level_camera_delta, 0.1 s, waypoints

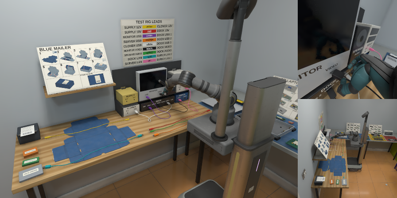R 124 612 1525, -46 82 33, 58 0 81, 21, tips 14 16 91, 14 62 92, 5 37 62. Base. Camera 753, 0 40 92, 100 1 0

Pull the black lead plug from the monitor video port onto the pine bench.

R495510505500500500501t500500500i500500500m500500499 B500500500
